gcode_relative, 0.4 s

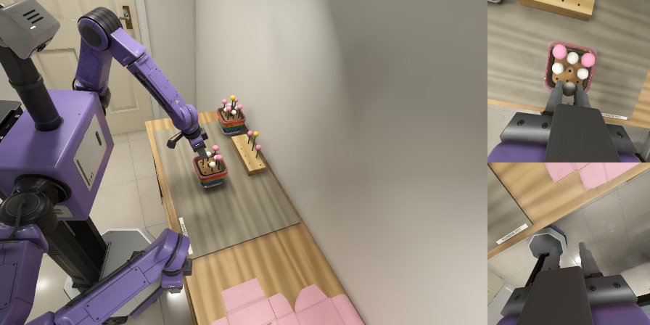R 408 -344 191, 0 0 -100, 2 -100 0, 40. L 464 150 195, 29 11 -95, 34 -94 0, 25. Base. Camera 485 -606 989, 13 66 -74, 99 -7 12

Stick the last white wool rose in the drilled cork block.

T2 G91 G1 X-0.4 Y-1.4 Z-11.2 A0.0 B0.0 C0.0 S22.0
